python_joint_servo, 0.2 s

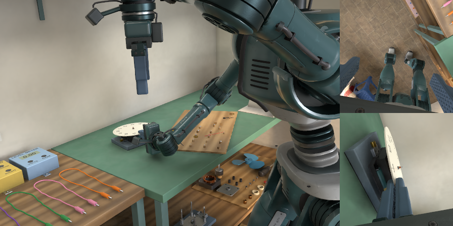R joints 22 46 -61 92 -34 -101 25, 450 -444 62, 47 -88 -11, 5 -10 99, 1. L joints 126 38 -98 105 -59 97 -114, 392 140 410, 0 0 -100, 0 -100 0, 110. Torso joints 448. Base. Camera 352 837 571, -1 -95 -32, -100 3 -5
right.servo_j([0.385, 0.795, -1.072, 1.597, -0.588, -1.770, 0.428])
right.gripper.move(0.001)
left.servo_j([2.205, 0.668, -1.717, 1.831, -1.028, 1.689, -1.983])
left.gripper.move(0.110)
torso.move(0.448)
base.move(0.000, 0.000, 0.000)

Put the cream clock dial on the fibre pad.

right.servo_j([0.384, 0.783, -1.081, 1.578, -0.604, -1.774, 0.437])
